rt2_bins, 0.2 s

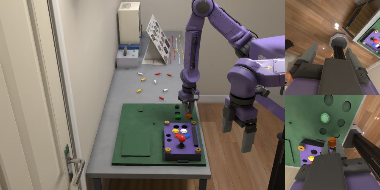R 298 -358 97, -1 -1 -100, -100 -10 1, 23. L 440 242 390, 0 0 -100, 0 -100 0, 94. Base. Camera 939 897 982, -27 -83 -49, -95 32 -2

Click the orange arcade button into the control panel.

0 147 153 132 127 128 115 255 128 128 128 128 128 128 0 128 128 128
